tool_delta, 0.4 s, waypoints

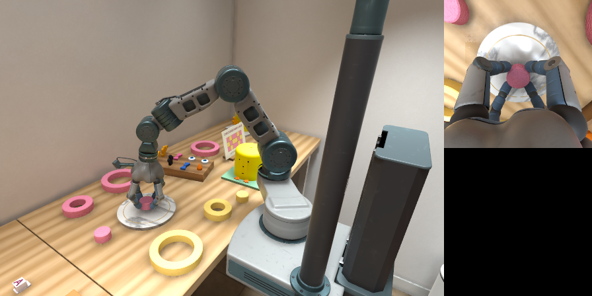R -245 562 790, -11 99 -3, 58 9 81, 45, tips 0 -31 158, 32 0 158, 0 33 158, -32 0 157. Base. Camera 609, 1 41 91, 100 -3 0

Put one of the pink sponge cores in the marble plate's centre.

R499501508500500500499t500500500i499500500m500499500r500500500
